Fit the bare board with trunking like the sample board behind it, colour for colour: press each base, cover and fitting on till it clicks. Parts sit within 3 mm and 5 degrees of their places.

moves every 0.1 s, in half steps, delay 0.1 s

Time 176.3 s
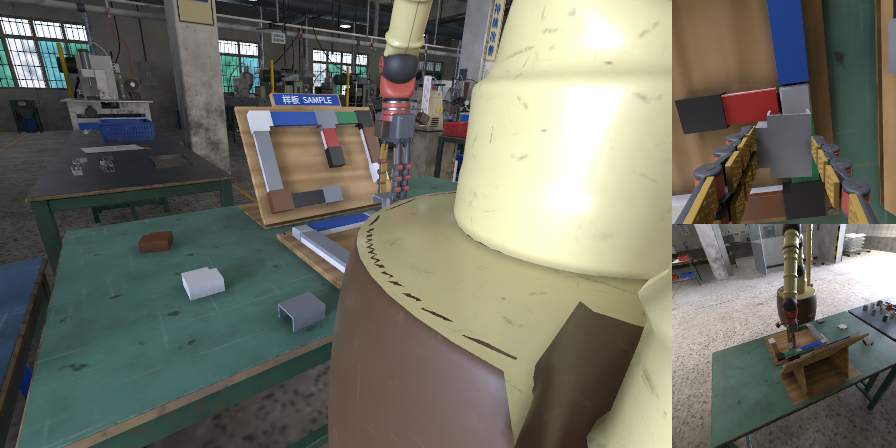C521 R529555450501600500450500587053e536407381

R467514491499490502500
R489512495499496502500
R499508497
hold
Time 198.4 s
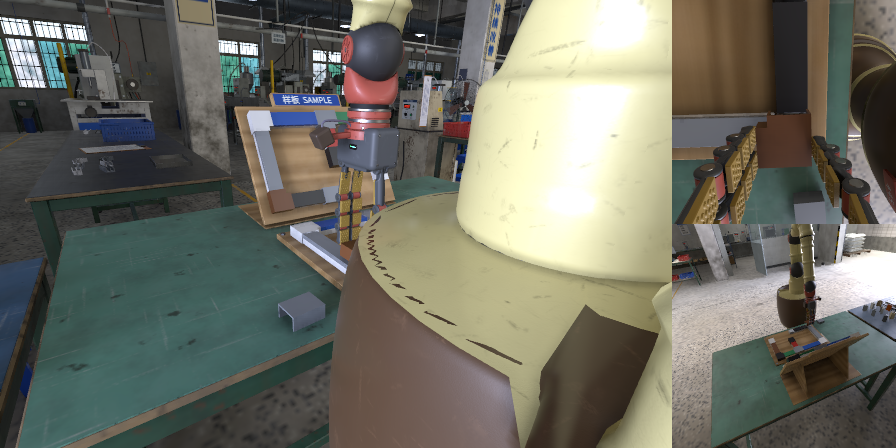C521 R509557377499600500556500417053e524390344

R503508499e498510508
R502504501500500500500
hold
hold
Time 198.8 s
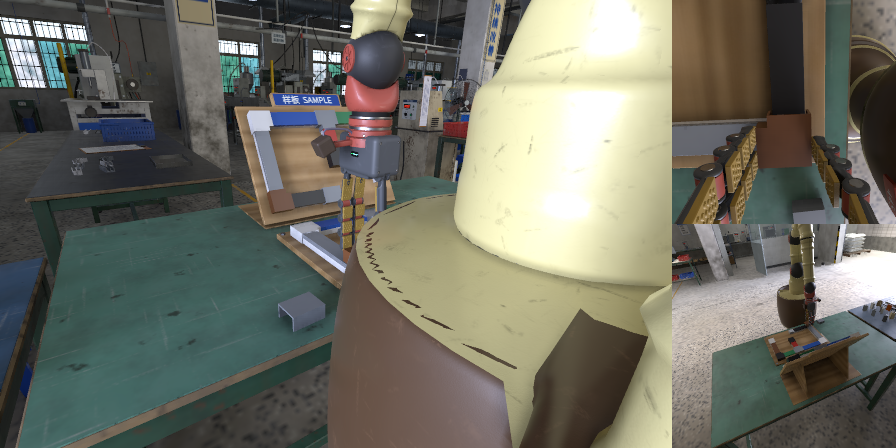C521 R510559377500600500555500417053e524392345

hold
R501498498
R501500498
R501504498
R501506498
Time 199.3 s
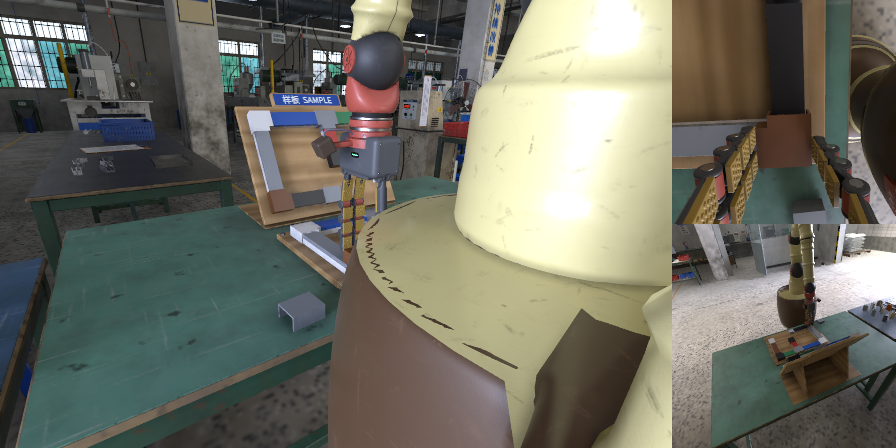C521 R510560377500600500555500417053e524392345

R501506498
R503506499
hold
hold
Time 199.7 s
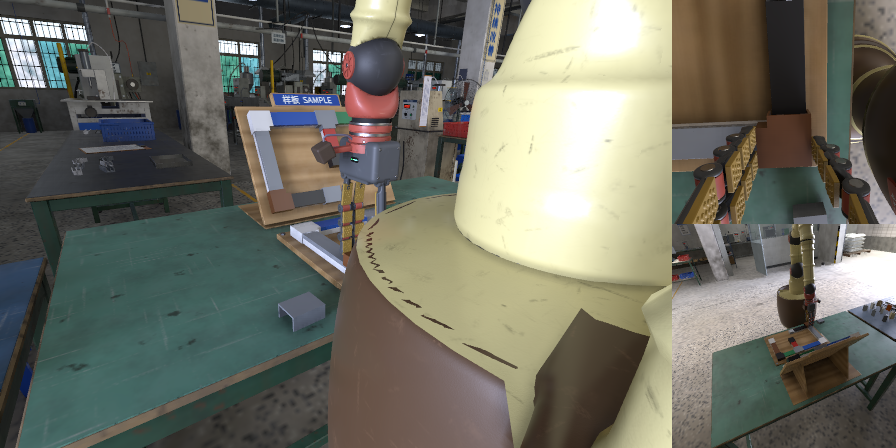C521 R510561377500600500555500417053e523393347

hold
R502508496
R502518496
R501522498
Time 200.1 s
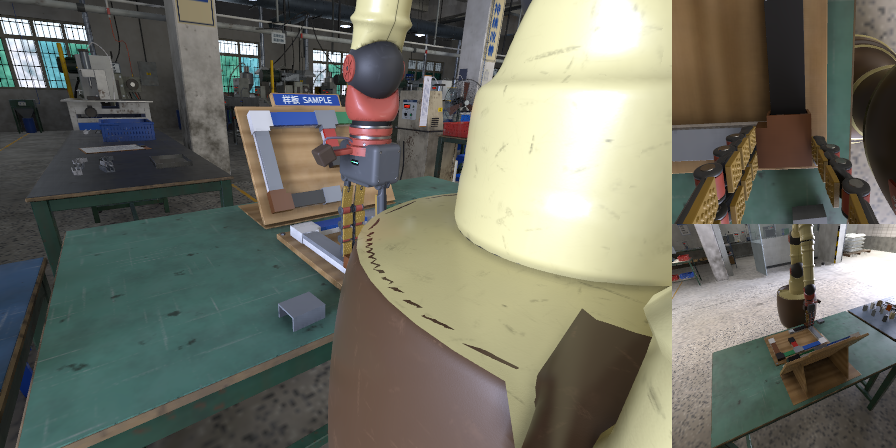C521 R510563377500600500555500417053e523394348

R500518500
R501514498
R501514498
R502518496
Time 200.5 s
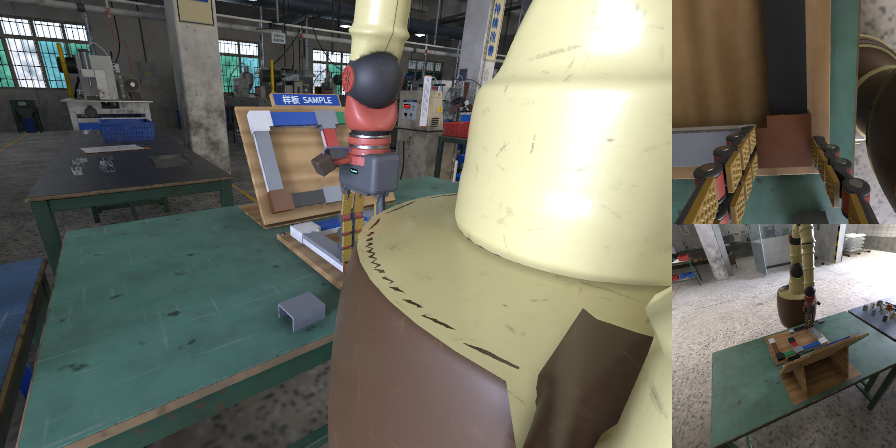C521 R510566377500600500555500417053e522396351

R502520496
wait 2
R502518496500500500517
R501514498
R501510498
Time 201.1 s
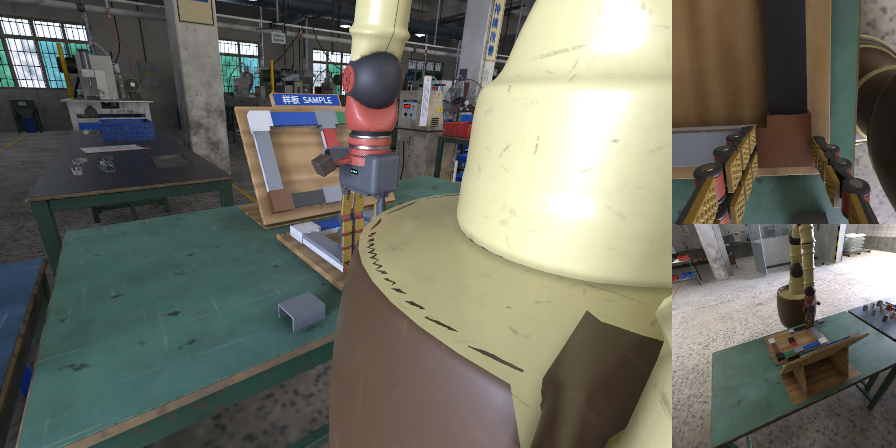C521 R510566377500600500555500417053e521396351

R501506498
R501500498
R501496498
R503494499
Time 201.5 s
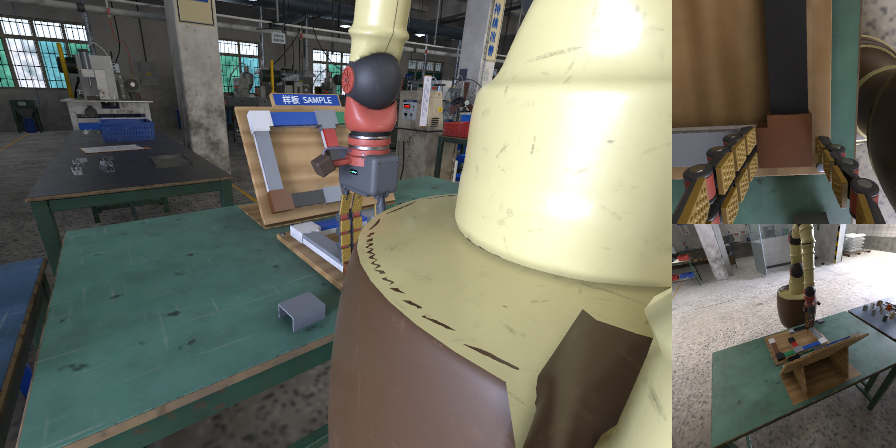C521 R510566377500600500556500417066e521396351

R504494497
hold
hold
R499488497500500500488
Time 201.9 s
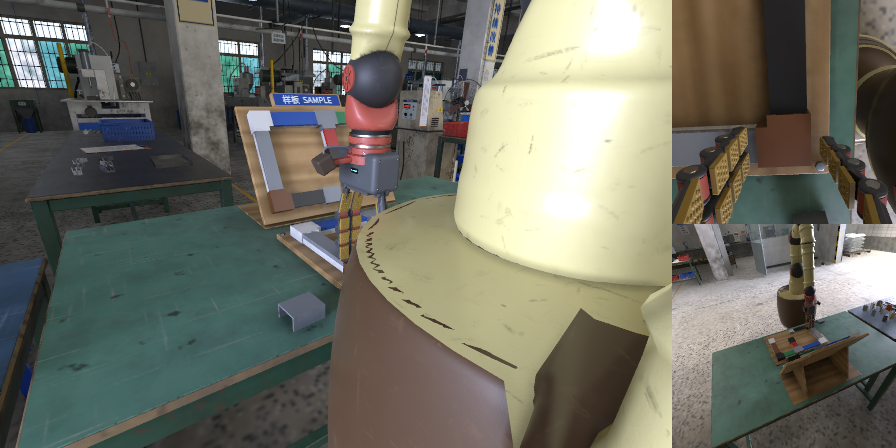C521 R510565377500600500555500417070e522396350

R496478494
R482466478500498500500
R464462459500496500500
R438478431500494500500
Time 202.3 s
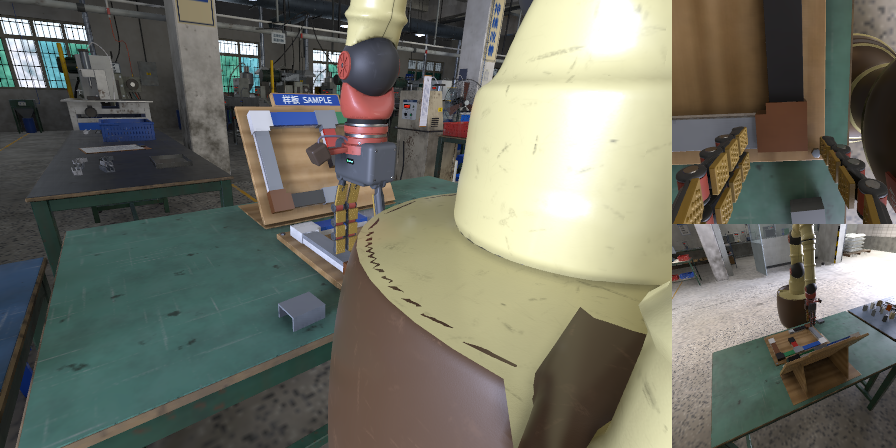C521 R507560374500600500556500417069e522393346

R416502410499492502500
R413516408497492501500
R426516419496492503500
R453510445
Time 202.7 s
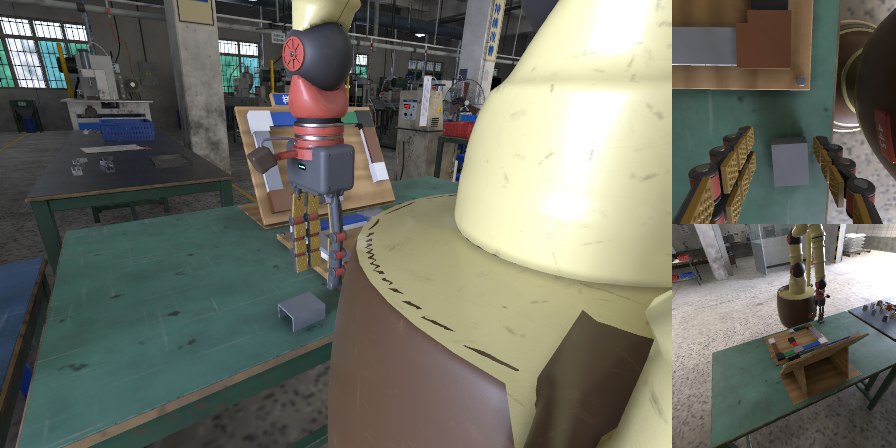C521 R490561357501600501560500420058e513392336

R479506470
R494502489
R499498497499500502500
hold
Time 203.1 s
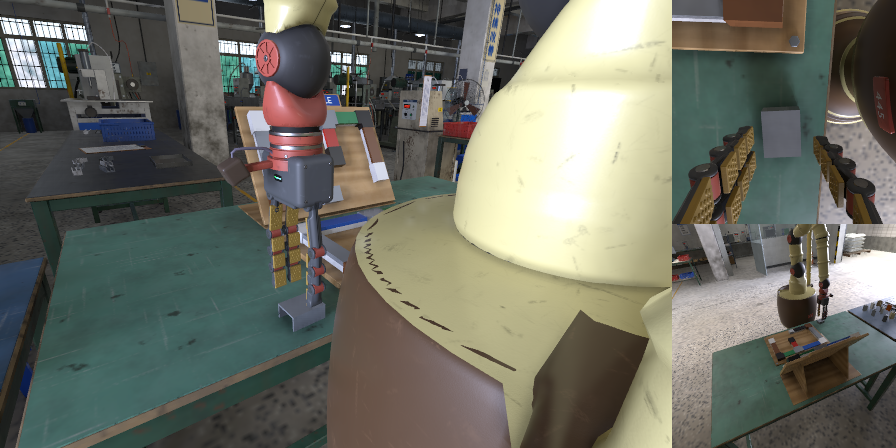C521 R486562351500600500562500421058e508393333

hold
R505508504
R509520509
R509530509
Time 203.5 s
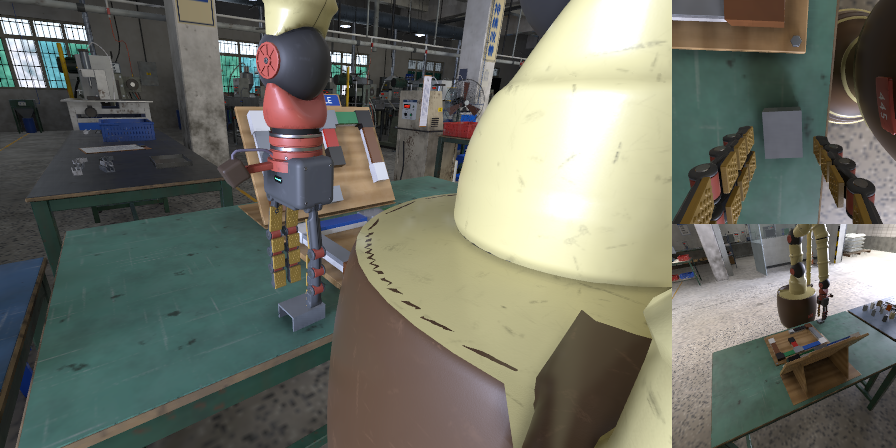C521 R486564352500600500562500421058e508393334

R508534506
R507528503
R504518500
hold
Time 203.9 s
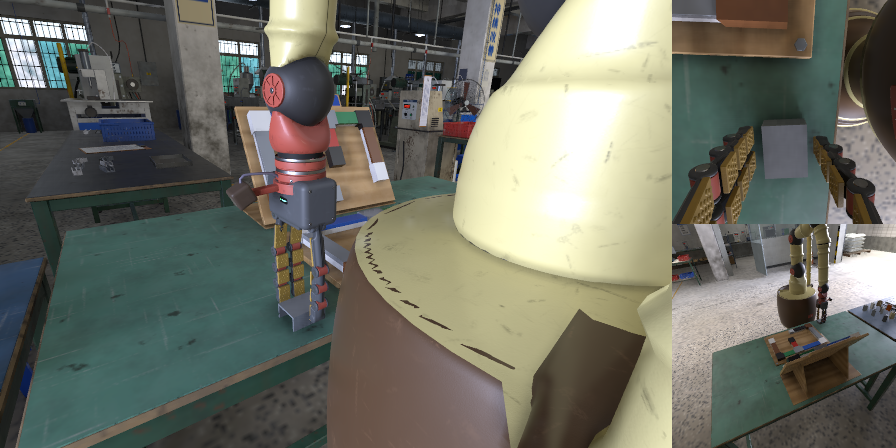C521 R487571353500600500562500421058e503399339

R503500499
hold
R502498501500500500460
R502498501500500500460
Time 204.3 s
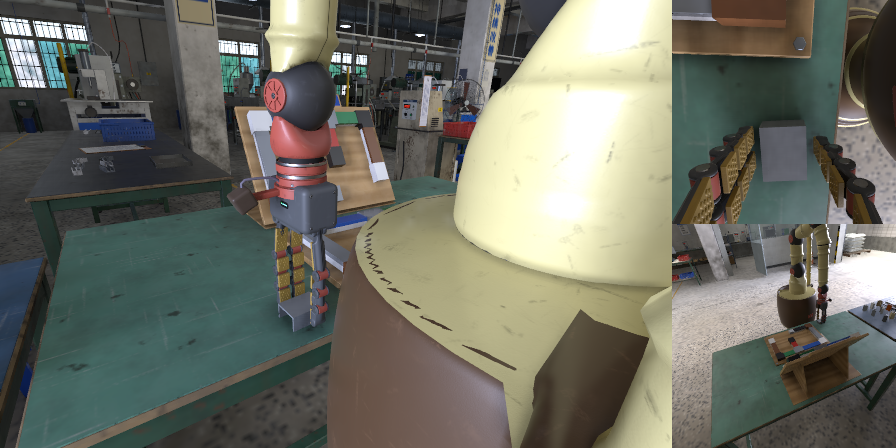C521 R487571353500600500562500421058e502400340

R502498501500500500460
hold
hold
R503496499499500502460
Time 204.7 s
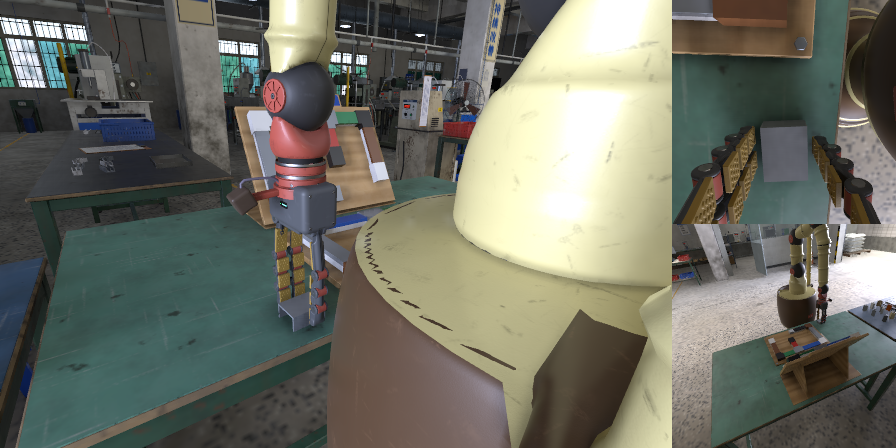C521 R487571353500600500562500421052e502400340

R503496499499500502460
R503498499500500500460
R502498501500500500490
R502498501500500500490
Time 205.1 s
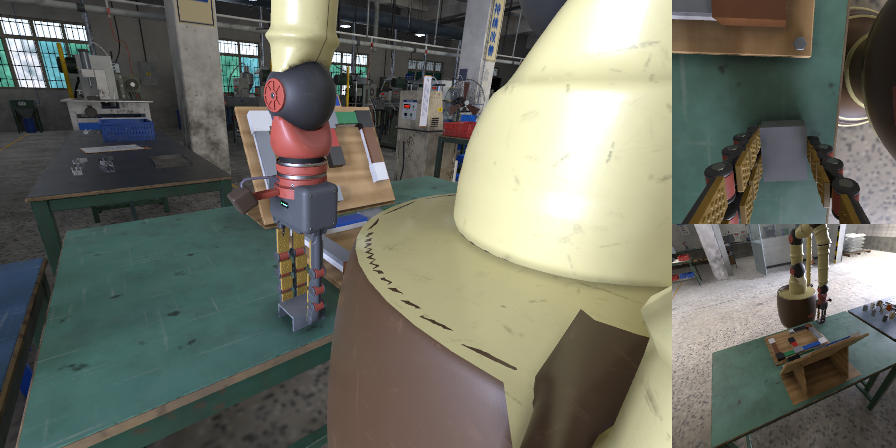C521 R487571353500600500562500421041e502400340

R504498500500500500490
hold
hold
hold
hold
